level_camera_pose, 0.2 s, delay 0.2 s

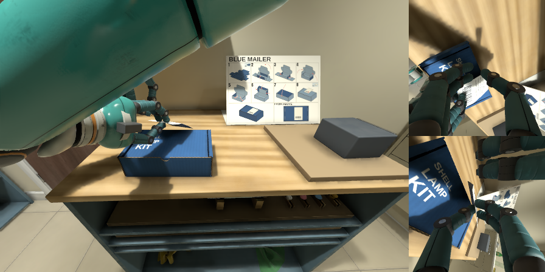R -107 144 305, 38 37 85, 16 -93 34, 0, tips 0 -9 146, 12 3 145, -12 5 145. L -159 130 366, 9 98 20, 41 -22 89, 13, tips 0 16 146, 12 -14 146, -12 -14 147. Base. Head 0 31. Camera 276, 0 52 85, 100 0 0
R473536326538537585516407534000t500500500i500500500m500500500 L460533341509598520541478589013t500500500i500500500m500500500 B500500500 E500500

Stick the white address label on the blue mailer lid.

R481536323507537593503407537000t500506498i500494497m500494497 Li500500501 E501500
